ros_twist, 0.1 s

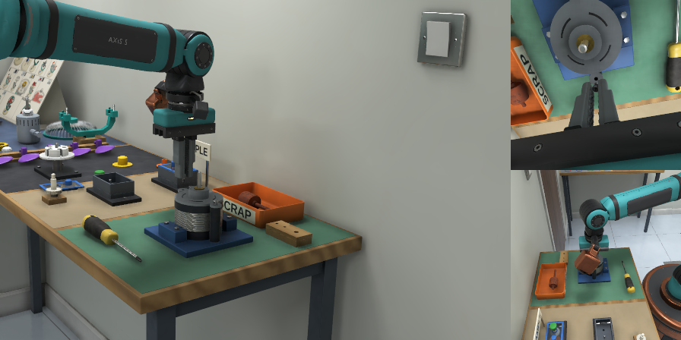R 683 -54 120, 0 0 -100, -94 33 0, 8. Camera -278 -803 442, 83 51 -25, 53 -85 4

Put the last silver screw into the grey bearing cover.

twist: {linear: {x: 0.002, y: 0.002, z: -0.051}, angular: {x: 0.00, y: 0.00, z: 0.00}}
gripper: {position: 0.000}
